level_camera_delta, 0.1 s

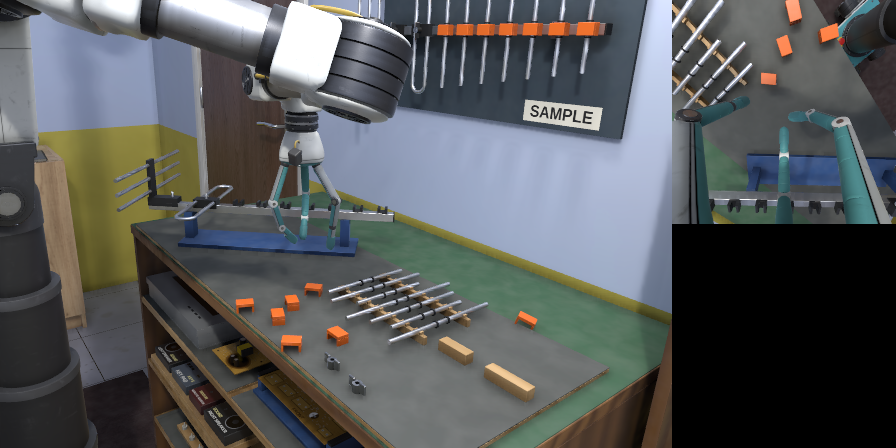R -59 355 986, 0 100 0, -82 0 57, 51, tips 0 -65 200, 13 7 199, -13 8 199. Base. Camera 453, 1 32 95, 100 -2 0

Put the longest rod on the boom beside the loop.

R549511459500511499501t500500500i500500500m500500500 B500500500
